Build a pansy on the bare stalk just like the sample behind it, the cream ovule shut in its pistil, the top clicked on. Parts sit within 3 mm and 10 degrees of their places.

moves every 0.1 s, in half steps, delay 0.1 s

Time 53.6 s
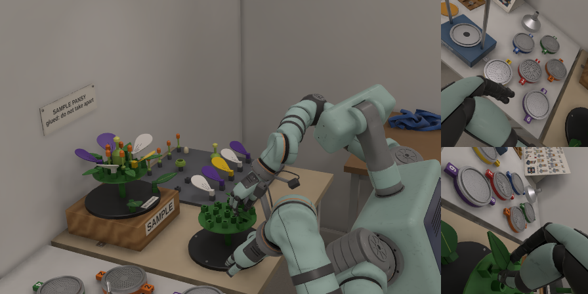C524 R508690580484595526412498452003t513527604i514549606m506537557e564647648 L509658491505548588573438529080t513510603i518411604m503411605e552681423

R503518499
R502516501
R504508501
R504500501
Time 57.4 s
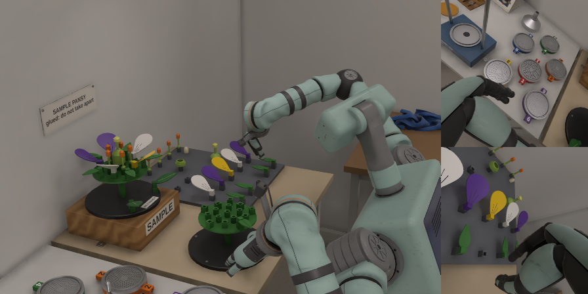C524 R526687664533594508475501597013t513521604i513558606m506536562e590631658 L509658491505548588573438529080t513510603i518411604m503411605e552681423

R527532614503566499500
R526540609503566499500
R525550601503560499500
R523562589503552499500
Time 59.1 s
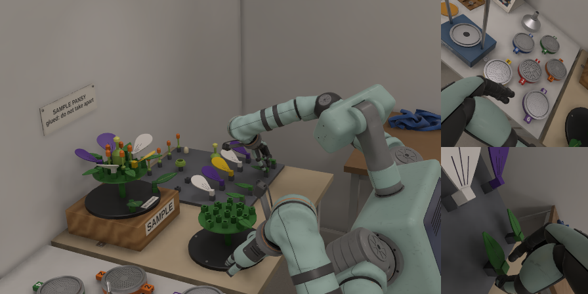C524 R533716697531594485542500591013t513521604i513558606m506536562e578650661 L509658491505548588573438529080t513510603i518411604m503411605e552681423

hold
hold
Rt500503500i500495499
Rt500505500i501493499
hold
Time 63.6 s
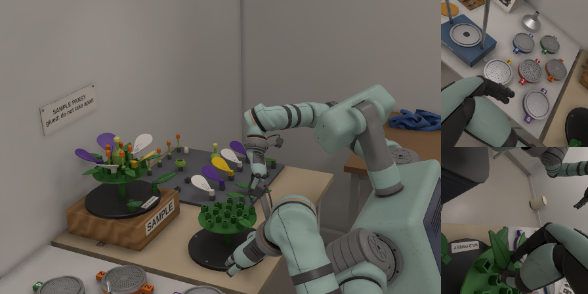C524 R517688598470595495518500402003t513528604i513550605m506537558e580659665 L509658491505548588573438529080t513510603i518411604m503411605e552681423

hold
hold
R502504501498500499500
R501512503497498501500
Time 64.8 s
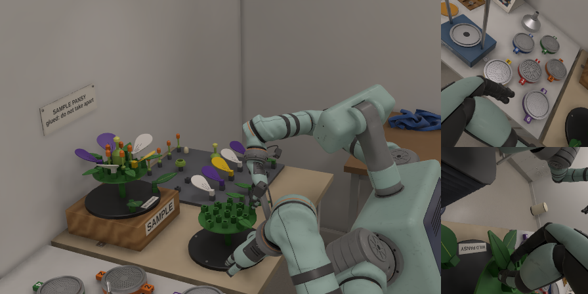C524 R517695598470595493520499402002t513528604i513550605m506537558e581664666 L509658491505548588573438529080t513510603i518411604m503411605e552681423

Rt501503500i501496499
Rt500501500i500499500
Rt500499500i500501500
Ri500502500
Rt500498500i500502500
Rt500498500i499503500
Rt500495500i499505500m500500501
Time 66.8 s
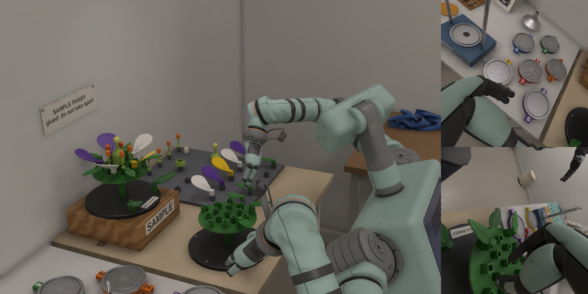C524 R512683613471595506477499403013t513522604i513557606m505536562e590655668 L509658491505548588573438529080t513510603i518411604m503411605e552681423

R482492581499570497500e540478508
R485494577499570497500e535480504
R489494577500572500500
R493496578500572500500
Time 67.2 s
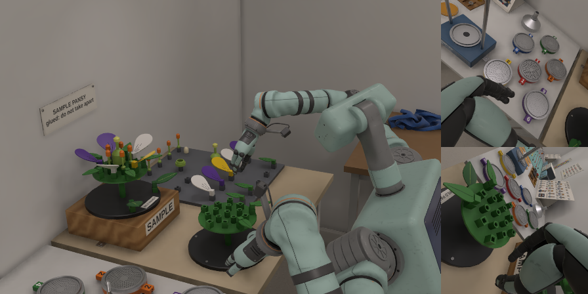C524 R508682634481596520425499434013t513522604i513557606m505536562e598650670 L509658491505548588573438529080t513510603i518411604m503411605e552681423

R496496577499570497500
R500498577499570497500
R503500575500572500500
R507502575500572500500
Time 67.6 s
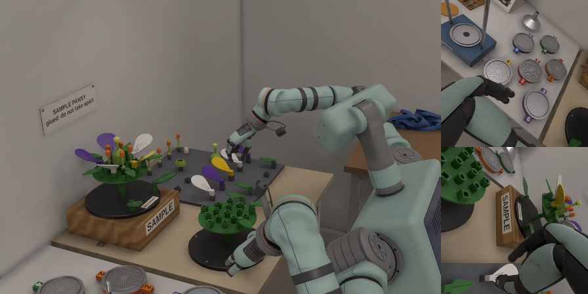C524 R508682649493597524403499476013t513522604i513557606m505536562e602647670 L509658491505548588573438529080t513510603i518411604m503411605e552681423

R510502574498572499500
R513504575498572499500
R518506574500570500500
R522506574500570500500e488490493
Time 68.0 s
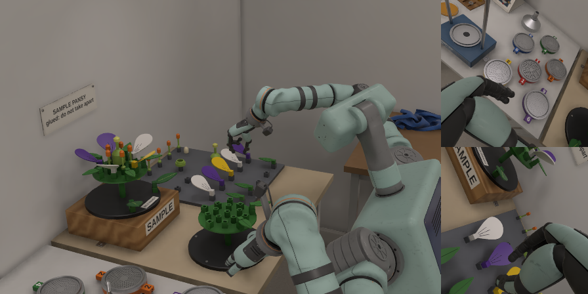C524 R511683665506597522405499530013t513522604i513557606m505536562e602646669 L509658491505548588573438529080t513510603i518411604m503411605e552681423

R525508573500570500500e488490493
R529510572500572500500e486490493
R534512570500572500500e483494494
R539514569500570500500
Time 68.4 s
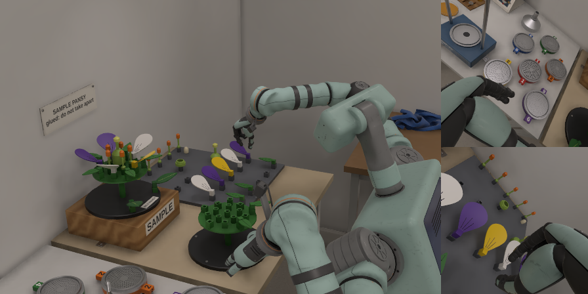C524 R517686682516598514435500576013t513522604i513557606m505536562e600644668 L509658491505548588573438529080t513510603i518411604m503411605e552681423

R541516570500570500500
R545520569499572502500
R550524569499572502500
R553528566500570500500
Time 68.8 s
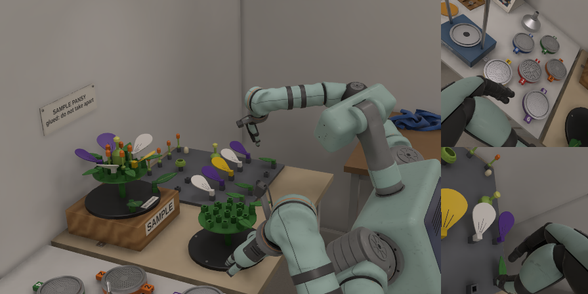C524 R527691697519598503484500599013t513522604i513557606m505536562e598644668 L509658491505548588573438529080t513510603i518411604m503411605e552681423

R555536565500570500500
R559550562502566501500
R555560554502558501500
R538556537502540501500
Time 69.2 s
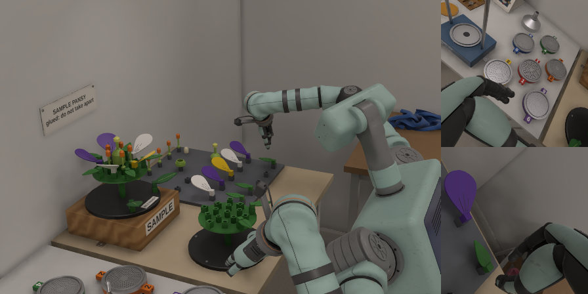C524 R539702710517598494534500594013t513522604i513557606m505536562e595648668 L509658491505548588573438529080t513510603i518411604m503411605e552681423

R519544518500520500500
R509524503
hold
R501498498502500501500
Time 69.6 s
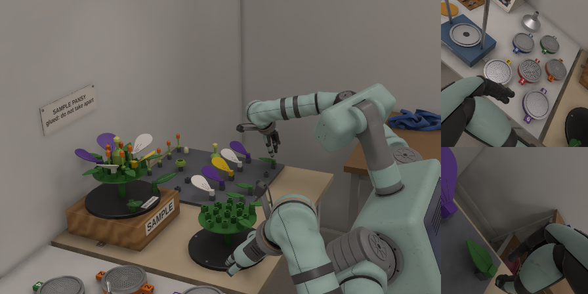C524 R541709713516598492542500591013t513522604i513557606m505536562e594651669 L509658491505548588573438529080t513510603i518411604m503411605e552681423

R501496498
hold
hold
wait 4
R501516496
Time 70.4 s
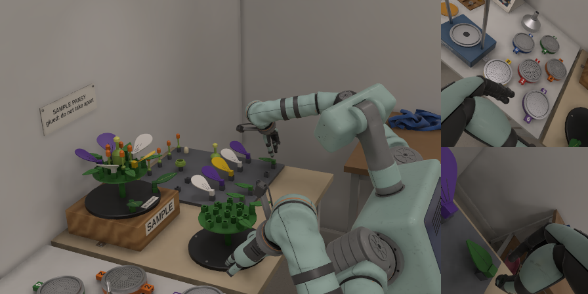C524 R541709713516598493542500591013t513522604i513557606m505536562e594651669 L509658491505548588573438529080t513510603i518411604m503411605e552681423

R501532496
R503534499
R503528499
R503514499
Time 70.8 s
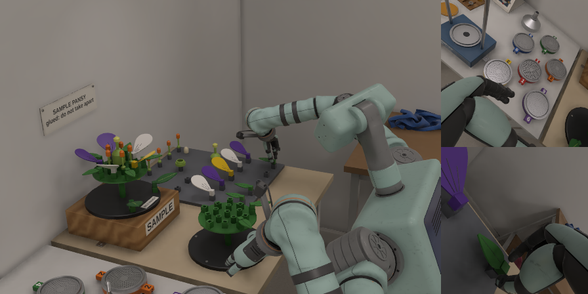C524 R541716712516598493542500591013t513522604i513557606m505536562e593654669 L509658491505548588573438529080t513510603i518411604m503411605e552681423

hold
hold
Rt500503500i500496500
Rt500505500i500494500
Ri500494500
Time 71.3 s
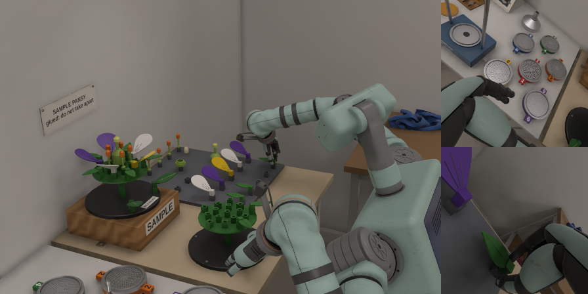C524 R541717712516598493542500591009t513524604i513554606m505536562e593654669 L509658491505548588573438529080t513510603i518411604m503411605e552681423

Rt500504500i501494500
Rt500504500i501494500
Rt500504500i500499499
Rt500501500i500496499
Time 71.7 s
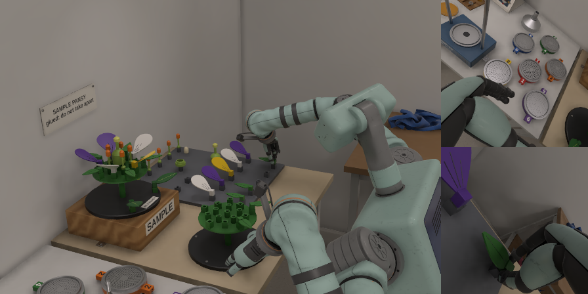C524 R541716713516598493542500591003t513528605i513551606m505536562e593654669 L509658491505548588573438529080t513510603i518411604m503411605e552681423

Rt500503499i501493498m500500499
R503494499m500500497
R503484499t500504499i501493498
R501468498m500500497
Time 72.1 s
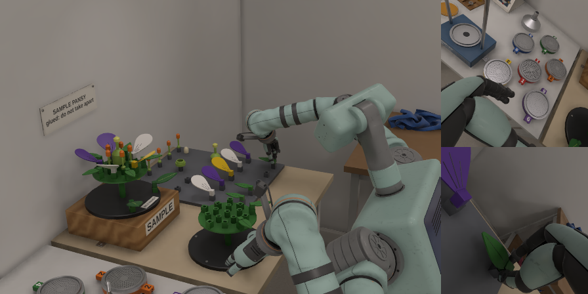C524 R541715713516598493542500591003t513527605i513549606m505537560e593654669 L509658491505548588573438529080t513510603i518411604m503411605e552681423

R500446494500498500500e496476492 Le498496499
R497430486500496500500m500500498
R486422461500490500500
R475422434500482500500
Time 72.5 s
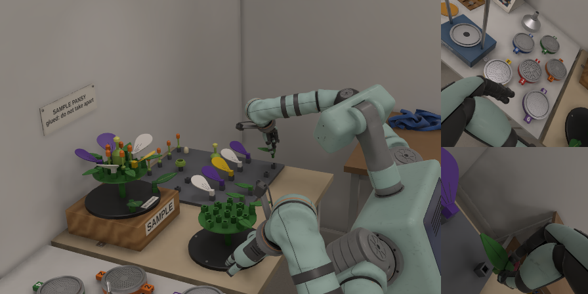C524 R539702708516599493538500592003t513527605i513549606m505537558e595647668 L509658491505548588573438529080t513510603i518411604m503411605e552681423

R467434414500478500500
R463450402500474500500
R460460398500472500500
R459468396498472499500
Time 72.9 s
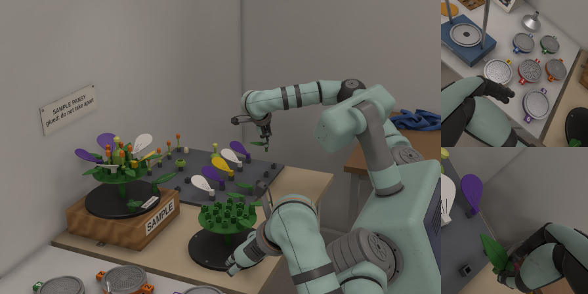C524 R531690688517599498519499598003t513527605i513549606m505537557e594639664 L509658491505548588573438529080t513510603i518411604m503411605e552681423

R460472394497472501500
R458476391499472502500
R458480391499472502500
R460482394497470501500
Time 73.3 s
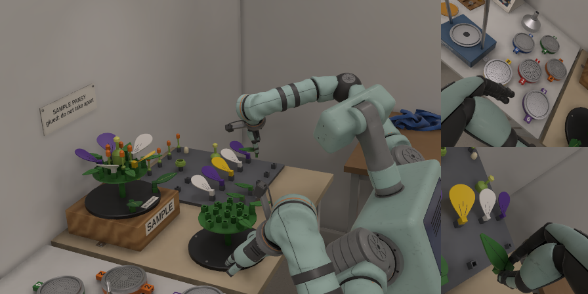C524 R521685664516599501498499600003t513527605i513549606m505537557e588633658 L509658491505548588573438529080t513510603i518411604m503411605e552681423

R460486394498470499500
R460488394499472502500
R460490394497472501500
R460492394497470501500e448500460
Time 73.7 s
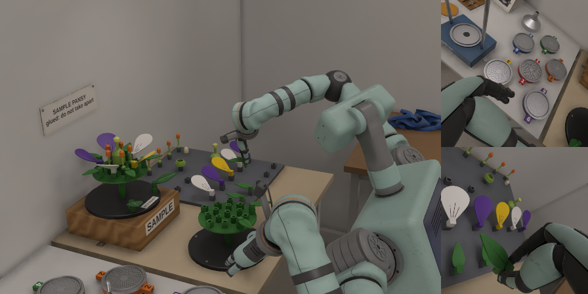C524 R511683641515599504475499597003t513527605i513549606m505537557e578629649 L509658491505548588573438529080t513510603i518411604m503411605e552681423

R460492394499470502500e447504458
R460494394499470502500
R459498396497470501500
R459500396497472501500
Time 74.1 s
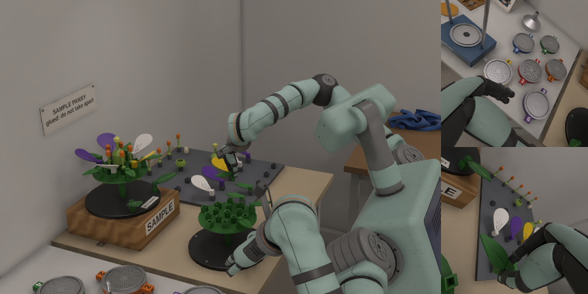C524 R501682617514599508453499588003t513527605i513549606m505537557e567629637 L509658490505548588573438529080t513510603i518411604m503411605e552681423

R461502397497472501500
R461504397499470504500e450526444
R460510398499470504500t501505498i501496499e453534447
R464514406497474501500
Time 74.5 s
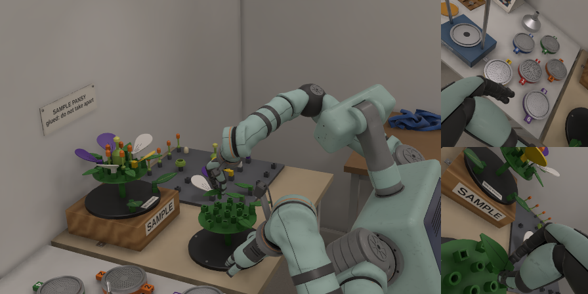C524 R492684593511599510435500576003t513527605i513549606m505537557e556633624 L509658490505548588573438529080t513510603i518411604m503411605e552681423

R475518429497480501500
R484520456499486502500
R494510481
R501502498
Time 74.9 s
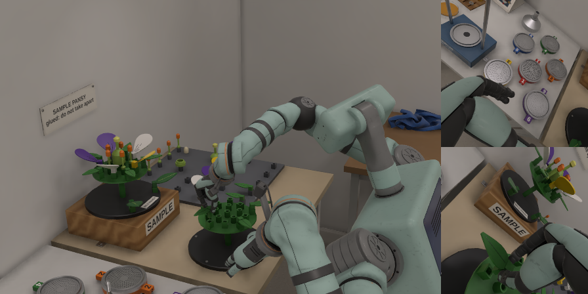C524 R487688582510599511427500568003t513527604i514549606m505537557e551637617 L509658490505548588573438529080t513510603i518411604m503411605e552681423

hold
hold
hold
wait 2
R503496503
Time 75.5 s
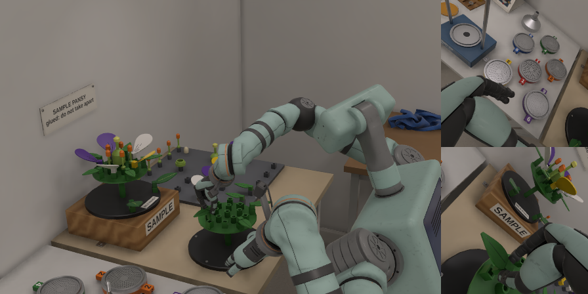C524 R487688582510599510427500568003t513527604i514549606m505537557e551637617 L509658491505548588573438529080t513510603i518411604m503411605e552681423

hold
hold
hold
R504500501502502501500
R503504503506504502500
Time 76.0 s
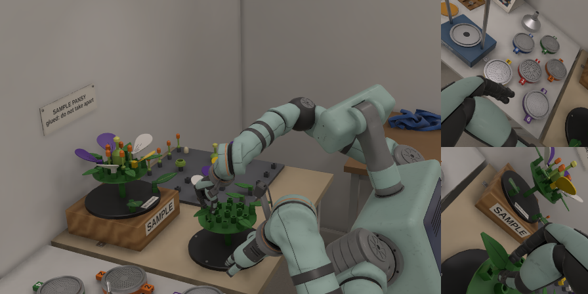C524 R487688582509599511427500569003t513527604i514549606m505537557e551637617 L509658491505548588573438529080t513510603i518411604m503411605e552681423

R504508501
R504512501
R504514501
R504514501
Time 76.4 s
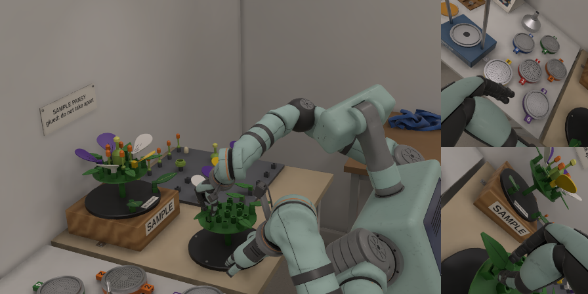C524 R487691583509599513428498570003t513527604i514549606m505537557e551638616 L509658490505548588573438529080t513510603i518411604m503411605e552681423

R502514501
R502512501
R504506501
R504500501
